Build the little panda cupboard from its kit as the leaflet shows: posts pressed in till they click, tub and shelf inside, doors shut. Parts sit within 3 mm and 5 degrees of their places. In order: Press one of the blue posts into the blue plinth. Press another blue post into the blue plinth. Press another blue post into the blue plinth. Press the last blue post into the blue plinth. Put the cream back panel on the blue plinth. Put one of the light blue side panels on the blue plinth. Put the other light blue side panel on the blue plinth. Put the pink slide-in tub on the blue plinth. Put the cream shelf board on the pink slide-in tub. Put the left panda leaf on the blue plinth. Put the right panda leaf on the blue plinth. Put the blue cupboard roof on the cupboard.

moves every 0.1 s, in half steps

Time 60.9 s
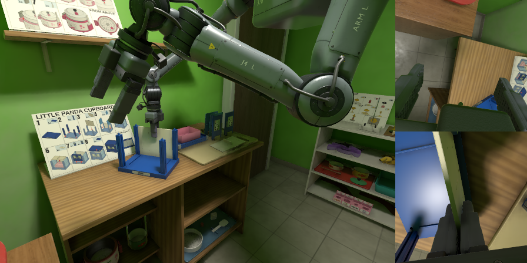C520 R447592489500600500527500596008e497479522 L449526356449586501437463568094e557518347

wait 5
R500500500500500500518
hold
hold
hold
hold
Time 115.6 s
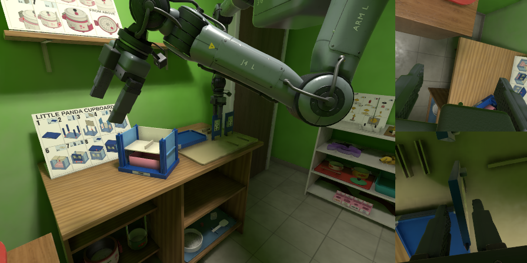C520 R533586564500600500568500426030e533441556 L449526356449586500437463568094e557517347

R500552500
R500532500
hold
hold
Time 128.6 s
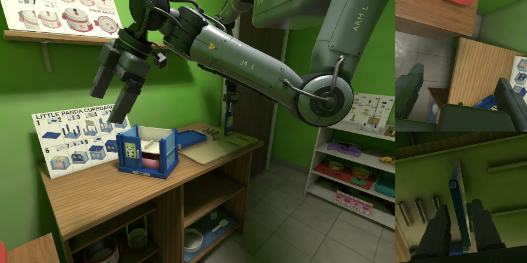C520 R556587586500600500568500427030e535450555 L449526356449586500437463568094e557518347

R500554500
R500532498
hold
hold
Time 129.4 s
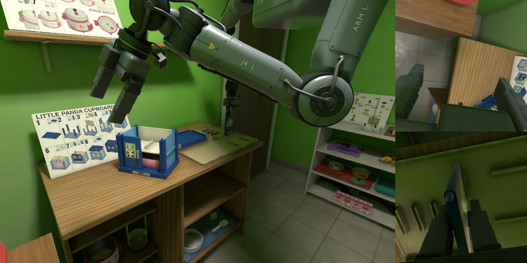C520 R557593586500600501568501427025e535458553 L449526356449586501437463568094e557518347

hold
hold
hold
hold
R500472500
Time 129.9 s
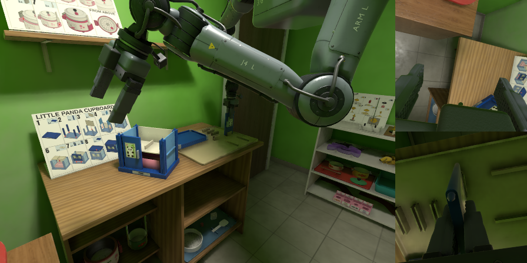C520 R557592586500600501568500427014e535458553 L449526356449586500437463568094e557518347

R498446492
R495454454498502500500
R490476406498504500500
R482490382500510500500
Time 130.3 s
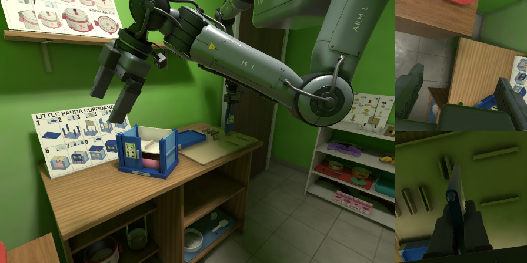C520 R555584572500600501566501425014e535444556 L449526356449586500437463568094e557518347

R476494382500514500500
R472496381498516500500
R468496379498516500500
R464498379500518500500
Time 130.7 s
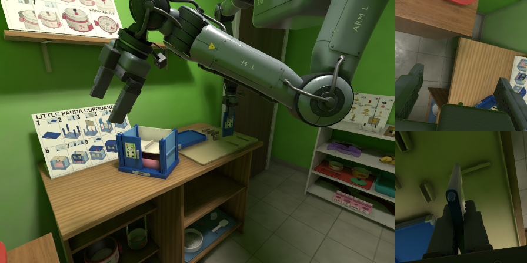C520 R549583548500600501557501418014e534439556 L449526356449586500437463568094e557518347

R462498383500518500500
R458498383498518500500
R456498385498520500500
R452496387500520500500
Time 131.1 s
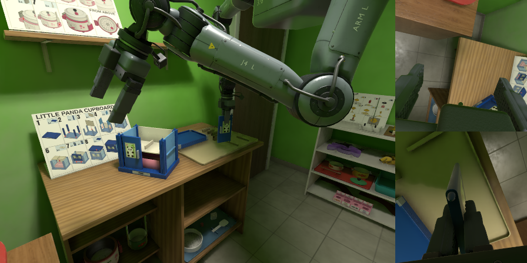C520 R538582519500600500543500410014e532444555 L449526356449586500437463568094e557518347

R448496387500520500500
R444498389500520500500e462552481
R442500393500520500500
R438498393500520500500
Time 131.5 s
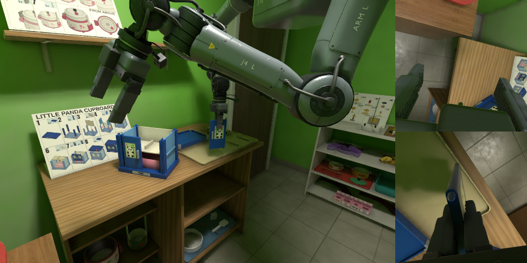C520 R527582497500600501530501405014e524455551 L449526356449586500437463568094e557518347

R438498395498520498500
R432498397498522500500
R430498399500522500500
R428498401502520500500e431564425
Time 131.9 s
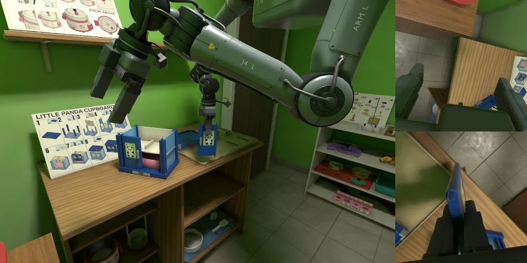C520 R510581471500600500512500401014e512470540 L449526356449586500437463568094e557518347

R424498403502520500500e431554419
R418500406500520500500e438546417
R416500410500520500500e444538417
R414498414500520500500e448530415
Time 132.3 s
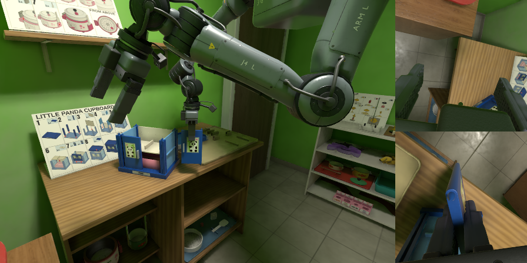C520 R494581453500600500499500400014e498481521 L449526356449586500437463568094e557518347

R409498418500520500500e454520417
R401500426500518500500e458514417
R397502432500518500500e459508419
R393502442500518500500e463500423
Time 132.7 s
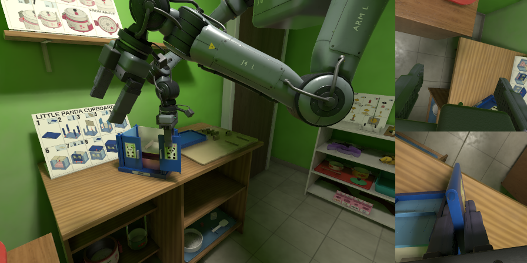C520 R469582434501600500482500402014e488484502 L449526356449586500437463568094e557518347

R389502458500516500500e467494429
R388506492500514502500e475488450
R398510524500510502500e482486474
R437518551500506502500e496490506
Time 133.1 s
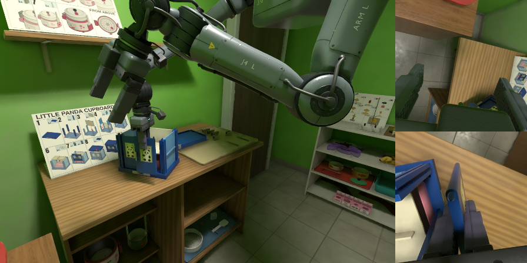C520 R446583435500600500473500404014e482482490 L449526356449586500437463568094e557517347

R479522558
R501516540
hold
hold
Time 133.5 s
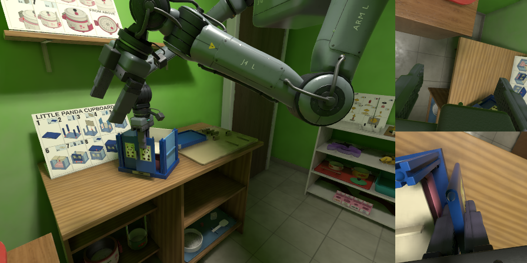C520 R445586441500600500473500404014e483482495 L449526356449586501437463568094e557517348

hold
R500500502
hold
R500500504
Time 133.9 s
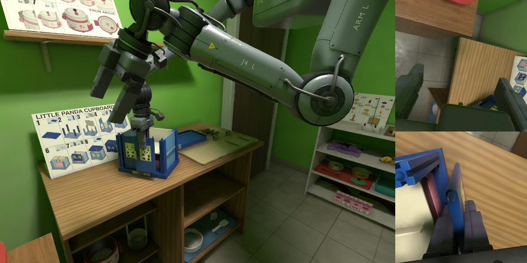C520 R445586441500600500473500404014e483482495 L449526356449586501437463568094e557517348

R506502518
R511504536498500498500
R513506544
R511506542
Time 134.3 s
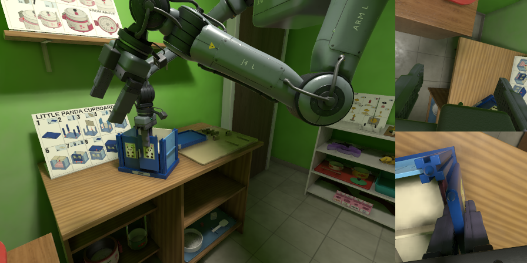C520 R447587448501600500473500404014e485481501 L449526356449586501437463568094e557517348

R507504528
R504506514
R502512504
R502518502
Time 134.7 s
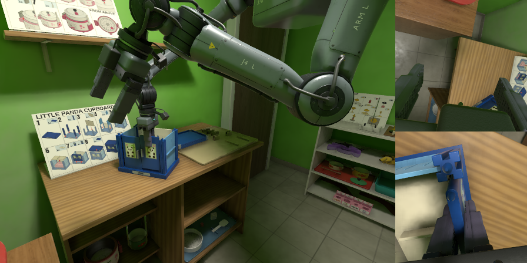C520 R449589452501600499473500404014e486482504 L449526356449586501437463568094e557517348

R500520500
R500518500
R500510500
hold
hold
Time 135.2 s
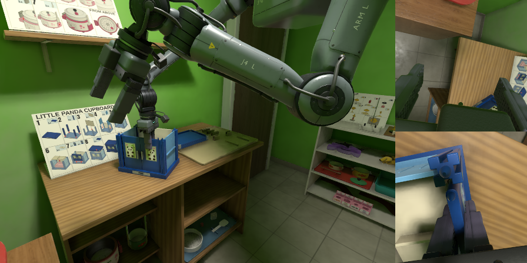C520 R449591452501600500473500404014e487483502 L449526356449586500437463568094e557517348

R500500500
hold
hold
R500500500
R500500500500500500516
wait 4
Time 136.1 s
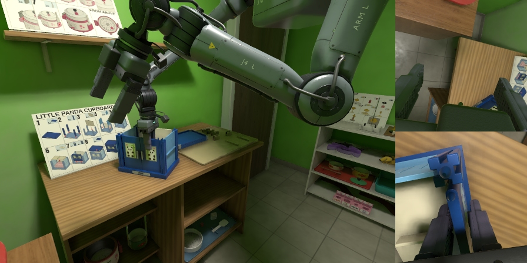C520 R449592452501600499473500404030e487483502 L449526356449586501437463568094e557517348

hold
hold
hold
R500464500
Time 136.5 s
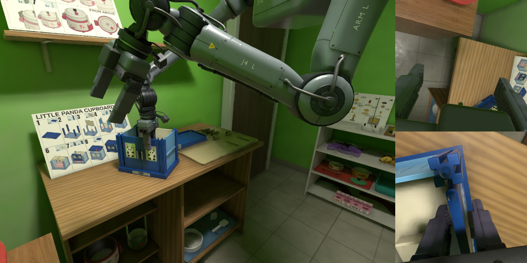C520 R449592452501600499473500404030e487483502 L449526356449586500437463568094e557517348

R502426502
R512418512
R534432523500496498500
R559454543500486498500
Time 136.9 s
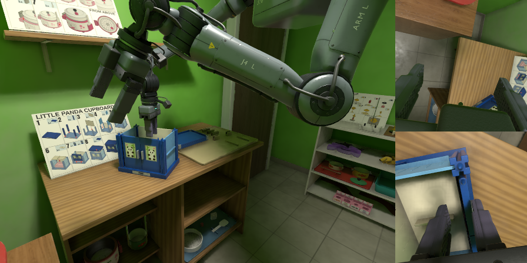C520 R452576454501600499474500403030e488477512 L449526356449586501437463568094e557517348

R577474563500478500500e540468583
R583488580500472500500e548462587
R578494585500468498494
R570496591500466498500
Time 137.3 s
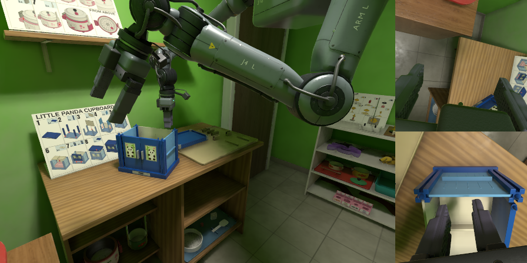C520 R469572471501600500494500400030e498469530 L449526356449586501437463568094e557517348

R566500595500466500500
R560502597500464500500
R556506599500464500500
R548510601500464500500
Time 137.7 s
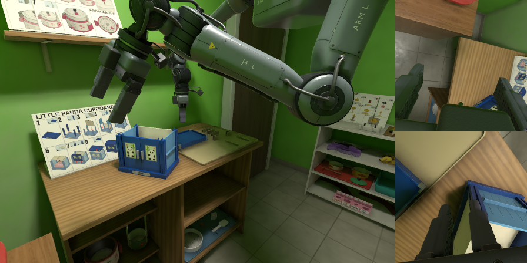C520 R483572492501600500522500402024e512458545 L449526356449586501437463568094e557517348

R544516605500464500500
R540522605498466500500
R536530605500466500500
R528540601500466500500
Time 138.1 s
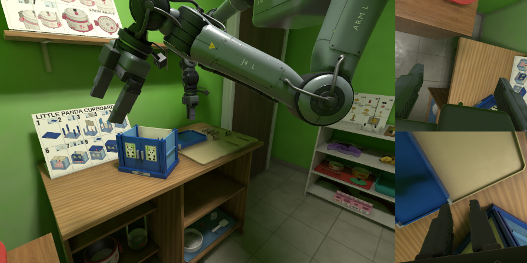C520 R492577516501600500547500412024e523449552 L449526356449586501437463568094e557517348

R522552592500468500500
R517570580500472502500
R509586562500476502500
R503584536500484500500
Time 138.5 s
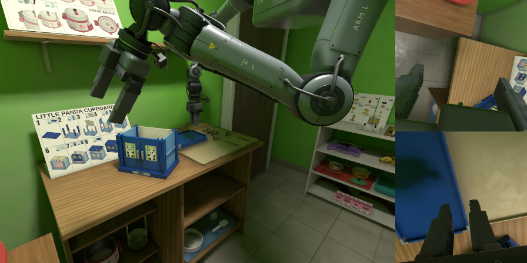C520 R496590533501600500564500423024e523454551 L449526356449586501437463568094e557517348

R502570514e478554476
R500540504
R498512502
hold
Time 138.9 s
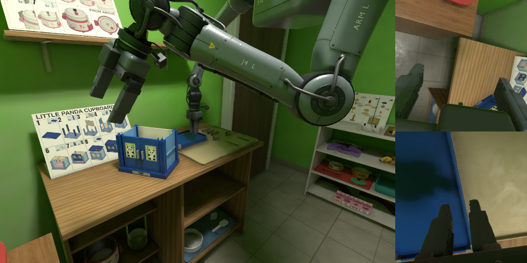C520 R496602536501600500567499426024e520462547 L449526356449586500437463568094e557517348

hold
hold
hold
R498522496500498500500
R498542494500498502500
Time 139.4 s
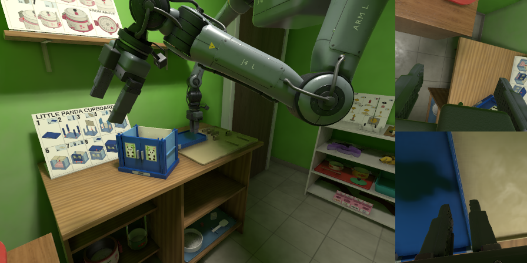C520 R496604536501600500568500426024e519464546 L449526357449586501437463568094e557517348

R498548494
R500544500
R498542500
R500538500
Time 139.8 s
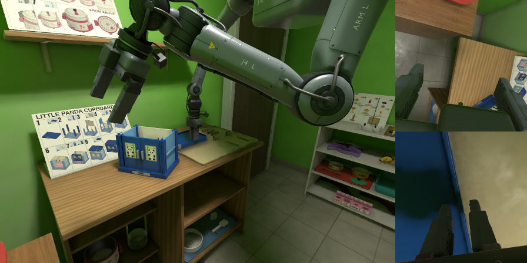C520 R496613535500600500568500427024e518473541 L449526356449586500437463568094e557517348

R502522500
R500506500
hold
R500500500500500500476
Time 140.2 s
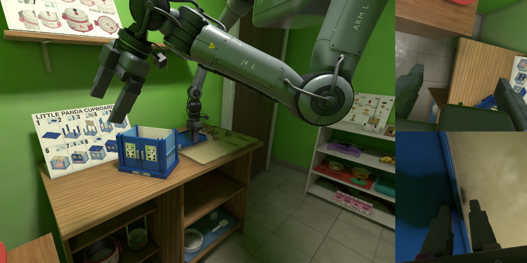C520 R496617535500600500568500427024e518475540 L449526356449586500437463568094e557517348

hold
hold
hold
hold
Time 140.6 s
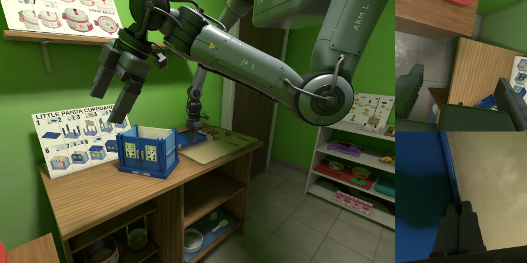C520 R496617535500600500568500427006e518475540 L449526356449586501437463568094e557517348

hold
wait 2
R498460500500494500500
R498420498500484500500
R492400502502466500500
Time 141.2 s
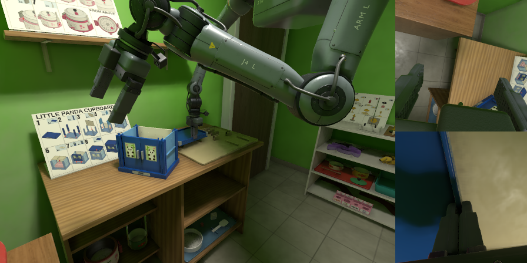C520 R496611535500600500571500429006e519467544 L449526356449586500437463568094e557517348

R492398496500450500500
R488400490500442500500
R484408486500440500500
R476416480500440500500
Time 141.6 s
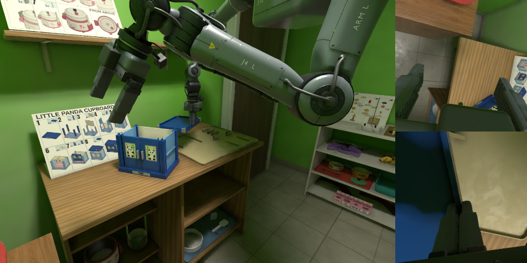C520 R493587533500600500595500467006e523450552 L449526356449586501437463568094e557517348

R472422475500440500500
R465430471500440500500
R459438465500440500500
R453448457500440500500
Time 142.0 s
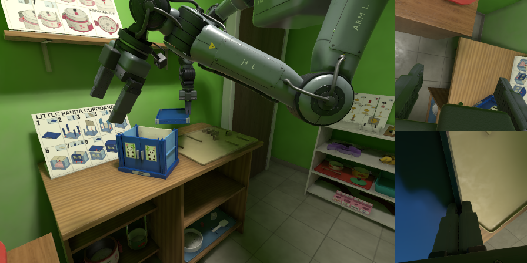C520 R487572527500600500600500509006e525443553 L449526356449586501437463568094e557517348

R449456455500440502500
R445464451500440502500
R441472447500440500500
R437480443500440500500e452524477
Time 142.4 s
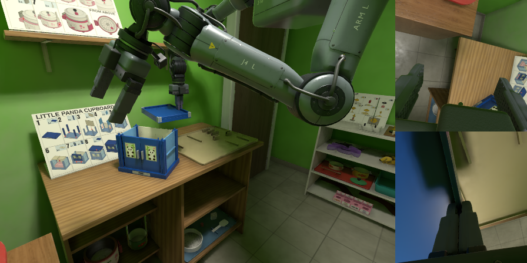C520 R474562515501600500581499559006e519447551 L449526356449586500437463568094e557517348

R435488441500442502500e445522471
R431494439498442502500
R427502435498442502500
R423514431500448502500
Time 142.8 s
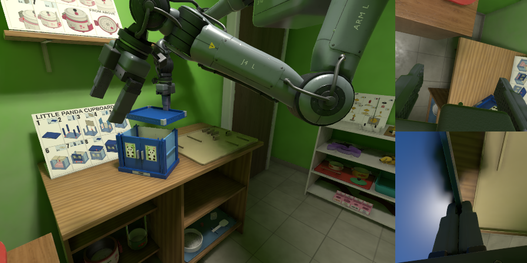C520 R458561502501600500546500589006e505453542 L449526356449586500437463568094e557517347

R427528435500458502500
R455536457498476502500
R486536486
R500522502
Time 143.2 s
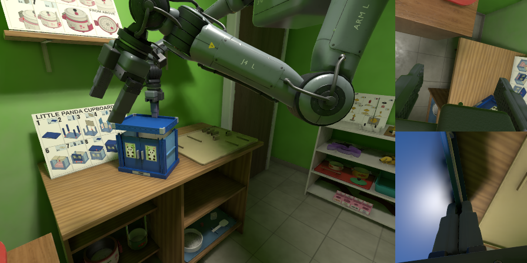C520 R448569492500600500527500596006e495460533 L449526356449586500437463568094e557517347

hold
hold
R500498500500500500500
R500500500
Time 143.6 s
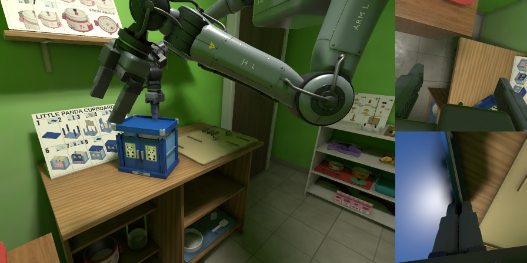C520 R448569492500600500527500596006e495461532 L449526356449586501437463568094e557517348

hold
R500500500498500500500
R502502500
R502504502496500502500
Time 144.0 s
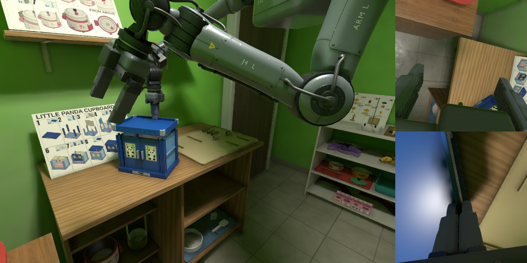C520 R448570492500600500527500596006e495461532 L449526356449586501437463568094e557517348

R502506502
R502508502496500500500
R500510498
R500510500
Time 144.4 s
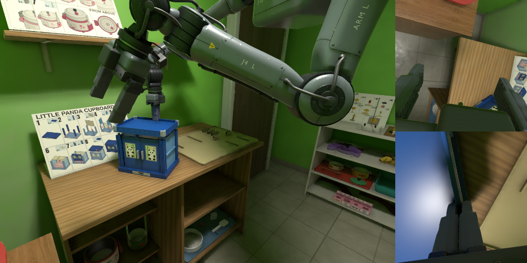C520 R448572493500600498527502596006e496461533 L449526356449586501437463568094e557517348

R500508500
R500508500
R500510500
R500510500
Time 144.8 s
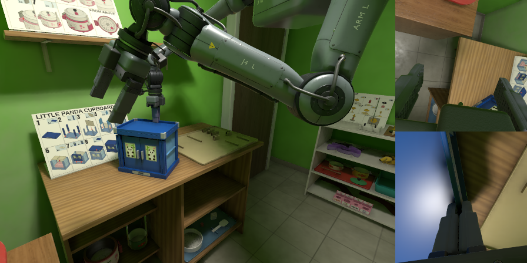C520 R449574493500600498527502596006e496462532 L449526356449586500437463568094e557517348

R500510500
R500510500
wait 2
R500498500
hold
